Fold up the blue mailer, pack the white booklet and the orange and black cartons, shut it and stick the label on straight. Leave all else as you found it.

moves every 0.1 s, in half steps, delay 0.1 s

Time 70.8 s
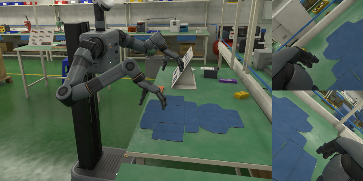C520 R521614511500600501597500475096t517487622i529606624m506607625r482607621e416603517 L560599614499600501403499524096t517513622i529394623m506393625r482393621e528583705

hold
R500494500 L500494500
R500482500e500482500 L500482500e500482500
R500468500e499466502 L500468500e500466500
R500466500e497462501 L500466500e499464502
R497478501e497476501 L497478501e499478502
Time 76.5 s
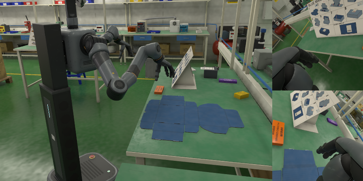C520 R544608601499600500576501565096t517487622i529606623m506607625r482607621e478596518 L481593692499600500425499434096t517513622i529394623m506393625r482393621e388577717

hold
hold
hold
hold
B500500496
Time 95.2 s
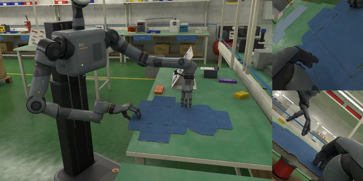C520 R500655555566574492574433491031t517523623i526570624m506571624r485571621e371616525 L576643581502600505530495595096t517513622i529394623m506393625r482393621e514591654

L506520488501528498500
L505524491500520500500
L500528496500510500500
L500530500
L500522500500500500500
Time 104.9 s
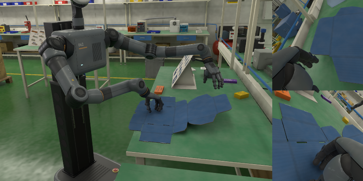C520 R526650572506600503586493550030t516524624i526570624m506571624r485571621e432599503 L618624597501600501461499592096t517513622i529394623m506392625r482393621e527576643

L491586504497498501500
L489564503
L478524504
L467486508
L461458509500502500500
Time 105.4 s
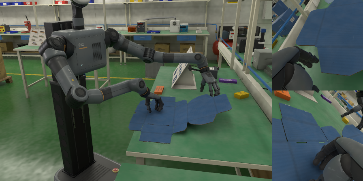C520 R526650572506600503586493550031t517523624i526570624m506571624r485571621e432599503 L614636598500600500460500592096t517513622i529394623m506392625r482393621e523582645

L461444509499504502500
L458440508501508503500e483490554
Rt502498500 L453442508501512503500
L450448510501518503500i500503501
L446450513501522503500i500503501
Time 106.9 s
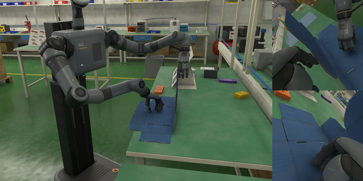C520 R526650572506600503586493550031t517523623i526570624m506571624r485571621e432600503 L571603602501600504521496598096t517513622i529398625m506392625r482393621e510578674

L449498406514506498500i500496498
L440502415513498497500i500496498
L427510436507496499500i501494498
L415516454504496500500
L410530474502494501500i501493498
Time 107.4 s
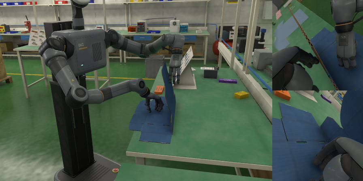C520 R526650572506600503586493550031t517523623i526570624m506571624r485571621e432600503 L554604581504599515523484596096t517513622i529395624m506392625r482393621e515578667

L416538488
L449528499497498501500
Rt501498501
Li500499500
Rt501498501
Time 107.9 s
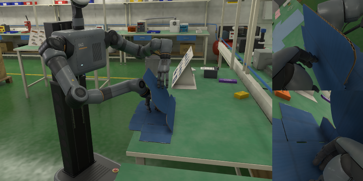C520 R526650572506600503586493550031t517523623i526570624m506571624r485571621e432600503 L540609579504599515520485597096t517513622i529392623m506392625r482393621e510582672

L503502499502500501500
Rt501498501
R487514486502506496500 Li500501500
R466502469502514492500 Li500501501
R445494449502520487500t501494502 Li500502501
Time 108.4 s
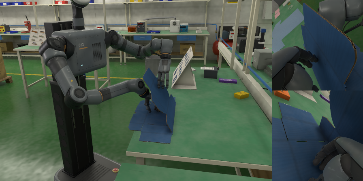C520 R524650569508600503588491546028t518526623i526570624m506571624r485571621e427602501 L540610579503599515520484597096t517513622i529392622m506392625r482393621e510582672

R429492437505526482500t500493501
R424494434504528479500 L496500500i500502501
R426494433503528481500t499500499 L493504501
R433492430503528481500t499502499 L488514501
R437488425503530481500e377500507 L481526502i500501500
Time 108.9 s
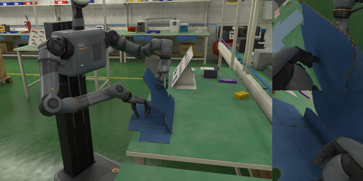C520 R507648553524597502594477526033t518521624i526570624m506571624r485571621e400608498 L539610579503599515520484597096t517513622i529394623m506392625r482393621e510582672

R440486424503530481500 L473532500
R441484422503528481500t500501500 L467534499
R441486422503528481500 L475528501
R443484423501530480500 L488514501
R443484423501530480500 Li500501500
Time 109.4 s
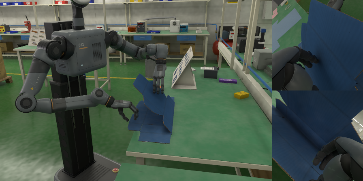C520 R490643531542591496591458497031t517523624i526570624m506571624r485571621e363605506 L533617579503599515520484597096t517513622i529395623m506392625r482393621e505584675

R443484423503528481500
R455490439502522487500e434486563
R477496470499512493500e469492534 Li500503501
R494498490e492500512 Li500504502
Re498502504 Li499505502
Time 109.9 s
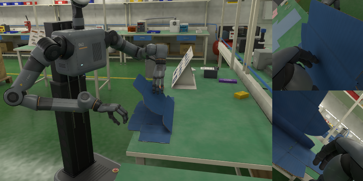C520 R481641519549586490585450483031t517523624i526570624m506571624r485571621e350603518 L533617579503599515520484597096t517513622i529396624m506392625r482393621e505584675

Li500504501
Li500502500
Li500499499
R496498503 L497500501i500501500
Li500502501
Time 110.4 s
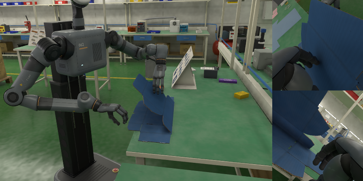C520 R481641518549586490585450483031t517523624i526570624m506571624r485571621e349603519 L533617579503599516520484597096t517513622i528400625m506392625r482393621e505584675

L498500499i500503501
Li500503501
Li500501500
R502500501501500503500 L502498501t500498501i500504501m500503500r500502500
R503500511503500513500 L521476504500498500500t500493502i499506500m500508500r501508500
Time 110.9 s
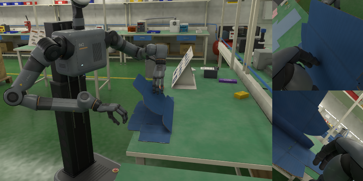C520 R481641519549587490585450483031t517523624i526570624m506571624r485571621e349602518 L533617579503599516520484597096t517513622i528402626m506393625r482393621e505584675

R506502519505500525500 L546452508500496500500t500489502i499509500m500512500r501512500
R506506523507498535500 L561446513t500489501i499507499m500512500r501512500
R505508525508498538500 L567454523t500488500i499507499m500512500r501512500
R505508530506498537500 L569466537499504502500t500490500i499508499m500512500r501512500
R505506534506498537500 L568478548496504500500t500489500i499510500m500512500r501512500
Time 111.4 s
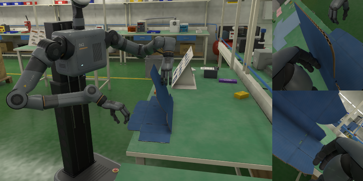C520 R482643524525597495595475482031t517523624i526570624m506571624r485571621e359601504 L546606583503599515518484597069t517497624i527414625m506410625r484410621e510580673

R506508537506498537500 L564488555493502501500t500489500i499511500m500512500r501512500
R505510543505496534500 L560494562493502501500t500490500i499511500m500512500r501512500
R506514555504496527500e563522503 L556498567490502502500t500491500i499506500m500507500r500505500
R506516564503496515500e550522517 L551498571490500502500t500491500i500504500m500505500r500505500
R506518564501496498500e520522526 L547500576490496502500t500499499i500503499r500503500
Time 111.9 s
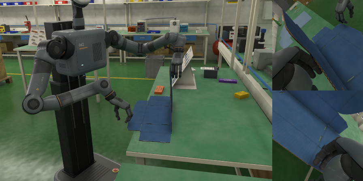C520 R482646537496600501599504485031t517523624i526570624m506571624r485571621e378607500 L563604599501600507521493597039t517483624i526428625m506426625r485426621e509578676

R507516560498496481500e493520530 L540502579490494502500t500491498i499508498m500505499
R508512549498496470500 L522504583490496502500t501482496i499512497m500508498
R510508537496496464500 L504506589488498501500t502478495i499512497m500508498
R510506530496498464500 L479510581488498501500t500504502i501494502m500498501
R509506527496498464500 L452510568487498503500t499512503
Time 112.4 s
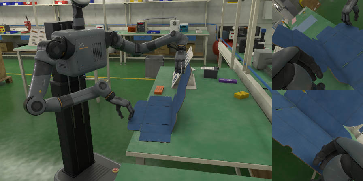C520 R486649551521598497597479488031t517523624i526570624m506571624r485571621e375612509 L568605623499600495517505598010t518464621i525440622m506434623r485429621e499580684

R508506524497498462500 L424510539487498503500i501490502
R505506521497498462500 L406512512487500503500
R506506519496498464500e469500529 L406516490489500503500
R506508519496498464500e478500525 L420522477489500503500
R509512518498498465500 L450536452487498504500
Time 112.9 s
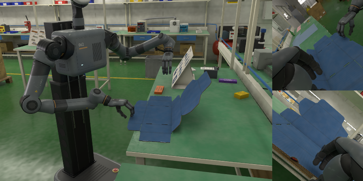C520 R489650557549587494586450491031t517523624i526570624m506571624r485571621e367612517 L548608627498599484516516597031t517477624i526430624m506429625r485429621e480587690

R512516515498498470500 L482548430485498503500
R525522508498498479500 L500556417487500503500
R538524499500498487500 L504558412487500503500
R546516494501498494500 L505558411486498502500
R547504492 L504556412486498502500
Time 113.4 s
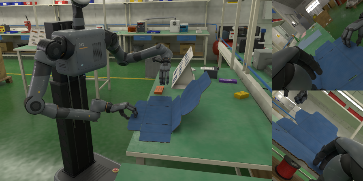C520 R497655559567574494574433493031t517523624i526570624m506571624r485571621e374615517 L544624604495595471514530594031t517477624i526430624m506429625r485429621e477598683

R530500493 L506556413486498502500
R513500497 L508558414486498502500
R503500499 L505560420487498500500
L503558428488500501500
Rt499500500 L504556444
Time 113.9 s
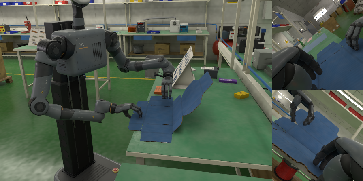C520 R501655558567574494574433493032t517523624i526570624m506571625r485571621e377616518 L544639581493591459513541590031t517477624i526430624m506429625r485429621e480607670

Rm500499500 L506554462
L502550479
L500540491
Rm500498500 L499524497
L500514500500498500500
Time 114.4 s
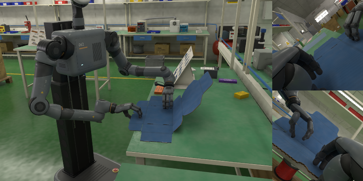C520 R501655558567574494574433493032t516523624i526570624m506571625r485571621e377616518 L545649576494591459513542590028t517474623i526430624m506429625r485429621e481609665

Lt499504501
R503502499 Lt499506501
R503500499 L499512497
R505482498501500507500t501500500 Lt499507501
R511460497503498513500 Lt499507502
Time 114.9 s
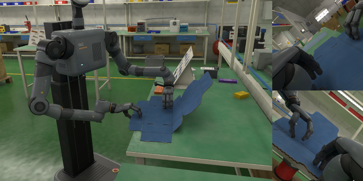C520 R501654558566575494575434493031t516523624i526570624m506570625r485571621e377616518 L545649576494591459512542590028t517474623i526430624m506429625r485429621e481609665

R518448496502498514500m500501500 Lt499508502
R524446497501498516500 Lt499509502
R531452496502498519500t501504499 Lt499510502
R540458496501498521500t501506499 Lt500511502
R549466496501496521500t502508499 Lt501513502
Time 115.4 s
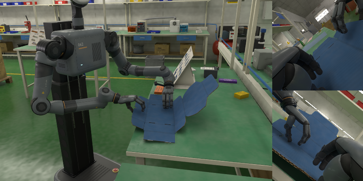C520 R506642557554584497584446494036t516518624i526570624m506571625r485571621e378617521 L545648576495591459513542590026t515472623i526430624m506429625r485429621e481609665

R554472496501496521500 Lt501514502
R556480495500496518500t502508500 Lt502514502
R556488495499494515500t502510499 L498516504t502515502
R559496494501490512500t503512499 Lt503516502
R559504494502488510500t503513499 Lt504516502
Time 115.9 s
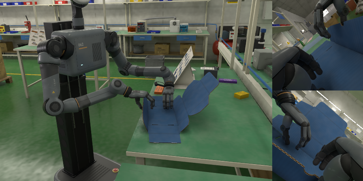C520 R519637555540592499592460499037t515518624i526570624m506571625r485571621e397616514 L545649575495591459513542590028t514474623i526430624m506429625r485429621e481609665

R555516494500488509500t504513499 Lt505516502
R550524494498490508500t504512498
R534520495500494504500 Lt506515501
R516512495t502506499 Lt507514501
Rt501504499 L495516502t507514501
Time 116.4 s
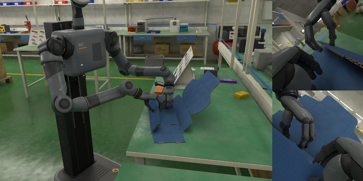C520 R529641554534594503594466508027t518527623i526570624m506571625r485571621e411612509 L546649576495591458513542590031t515477623i526430624m506429625r485429621e481609665

Lt508514501
Rt500502500 L502502501500500500500
Rt500501500
Lt504511501
Rt499500500 Lt502508501
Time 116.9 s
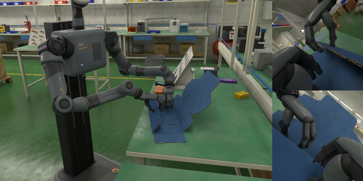C520 R529641554534594503594466508027t518527623i526570624m506571625r485571621e411612509 L546648575496591459513542590036t520482624i526430624m506429625r485429621e482609665

Rt499499500 Lt501507501
Rt499498500 L502502501500500500500t500506501
Rt499498500 Lt499505501
Rt499498500 L502502501t498503500
Rt499498500 Lt497502500
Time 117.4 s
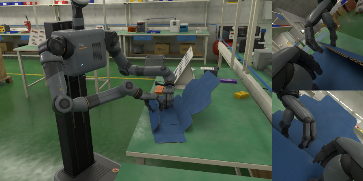C520 R529641554534594503594466508029t518525623i526570624m506571625r485571621e411612509 L546648575496591459513542590037t521483625i526430624m506429625r485429621e482609665

Rt499498501 L502500501t497500500
Rt499498501 Lt497499500
Lt498498500
Lt499497499
R498500499t500499500i500501501m500501500r500501500 L500500500t500497499i500499500m500499500r500499500
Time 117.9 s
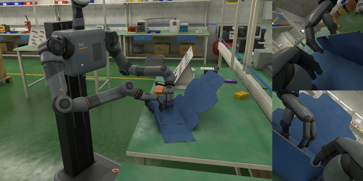C520 R530641554534594503594466508032t516522624i526570624m506571625r485571621e411612509 L546648575496591459513542590036t516482625i526430624m506429625r485429621e482609665

R469492504501508494500i500502501r500502500 Li500498500
R426480509500518487500m500501500 Lm500499500
R407472506499522484500t501500500m500501500 Lt500499500
R410466496500520487500
R430458475500516496500 L495500504501500503500
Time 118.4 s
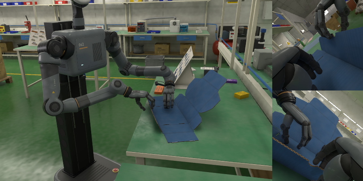C520 R515636555543591499590457496035t517521624i526572625m506572625r485573621e396617515 L546648575496591458513542590034t517479624i526428624m506428625r485428621e482609665

R446450452501516507500e459490479 L495500511500500504500
R452460431503516513500 L491480513501494503500
R451480412503516515500 L486450513504488502500
R448494404502516514500 L478438509508480502500
R449500402503516513500e448466462 L472442502512472504500
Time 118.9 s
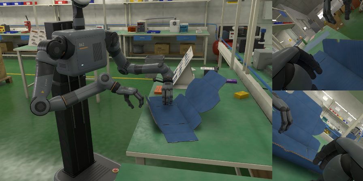C520 R500628538535593495592465482035t517521624i526572625m506572625r485573621e381614511 L544641578496592460506540591034t517479624i526428624m506428625r485428621e479608669

R450502400502516514500 L470452493512468504500
R450502400502514514500 L467460485512468504500
R450504400502516514500 L463468476511466505500
R450502400502516514500 L459476466509466505500
R450502400502516514500 L460484459510468503500
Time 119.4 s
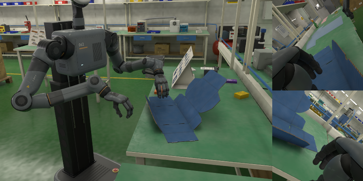C520 R484628508521598493592478466035t517521624i526572625m506572625r485573621e364601500 L534629574504596471474528592034t517479624i526428624m506428625r485428621e468608673

R450502400503516513500e458448472 L462490456512468504500e471534451
R450502400503516513500 L466496453512466504500
R451502403502516514500 L469502451512466504500
R466502431502510510500 L472504450513466502500
R486500470500504504500 L472508450513466502500
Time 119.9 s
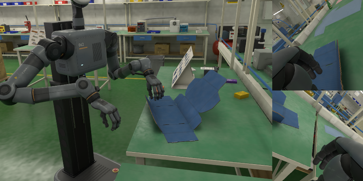C520 R470629483509599495588489454035t517521624i526572625m506572625r485573621e354589495 L525628561508598484446517582034t517479624i526428624m506428625r485428621e461617657

L473508448512466504500
L473506448512468504500e500516430
L481504463508478502500e508508457
Le508502484
hold
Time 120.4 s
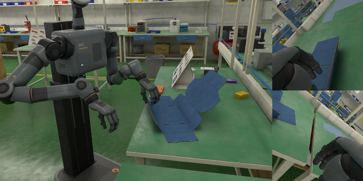C520 R470629483508599494588490454035t517521624i526572625m506572625r485573621e354588494 L519629551508599494428510569034t517479624i526428625m506428625r485428621e461621643

L501500503500500500500
hold
hold
hold
hold
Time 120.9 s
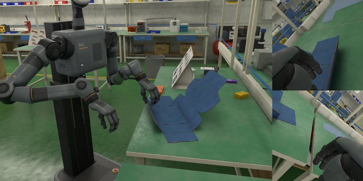C520 R470629483508599494588490454035t517521624i526572625m506572625r485573621e354588494 L519629551508600494428510569034t517479624i526428625m506428625r485428621e461621643

R502502501
hold
hold
hold
B500500502
B498500511
